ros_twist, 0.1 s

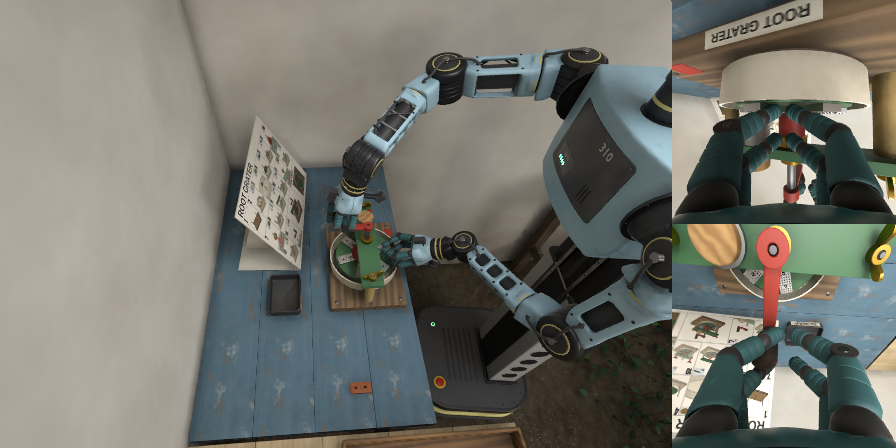R 577 -44 215, 24 5 -97, -20 98 1, 4, tips 20 -7 129, 19 13 131, -19 13 131, -19 -17 132. L 425 -66 68, 86 -20 -47, 23 97 0, 3, tips 19 9 131, 19 -10 131, -19 -9 131, -19 9 131. Base. Camera 568 529 959, 1 -61 -79, -100 -5 2

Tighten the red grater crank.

right_twist: {linear: {x: -0.201, y: -0.261, z: 0.000}, angular: {x: 0.00, y: 0.00, z: 0.00}}
right_gripper: {position: 0.013}
right_thumb: {thumb_x: 0.001, thumb_y: -0.014, thumb_z: 0.002}
right_index: {index_x: 0.000, index_y: 0.000, index_z: 0.000}
right_middle: {middle_x: 0.000, middle_y: 0.000, middle_z: 0.000}
right_ring: {ring_x: 0.000, ring_y: 0.000, ring_z: 0.000}
left_twist: {linear: {x: -0.005, y: 0.003, z: 0.002}, angular: {x: 0.00, y: 0.00, z: 0.00}}
left_gripper: {position: 0.007}
left_thumb: {thumb_x: 0.000, thumb_y: 0.000, thumb_z: 0.000}
left_index: {index_x: 0.000, index_y: 0.000, index_z: 0.000}
left_middle: {middle_x: 0.000, middle_y: 0.000, middle_z: 0.000}
left_ring: {ring_x: 0.000, ring_y: 0.000, ring_z: 0.000}
cmd_vel: {linear: {x: 0.000, y: 0.000}, angular: {z: 0.00}}
